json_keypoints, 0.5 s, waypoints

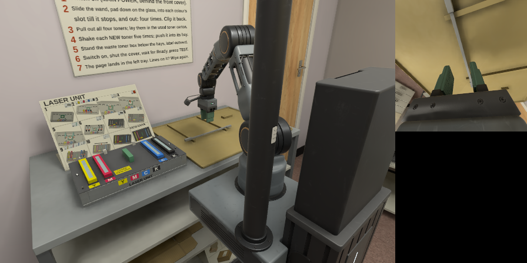R 517 -148 106, 0 0 -100, 100 -10 0, 36. Base. Camera -308 491 495, 75 -52 -40, -59 -81 -4
{"arm": {"points": [516.8, -148.4, 225.9, 488.9, -145.4, 105.9, 544.6, -150.7, 105.9]}, "base": [0.0, 0.0, 0.000]}

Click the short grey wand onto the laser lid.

{"arm": {"points": [522.8, -164.2, 201.3, 494.8, -163.6, 81.4, 550.7, -164.1, 81.3]}}
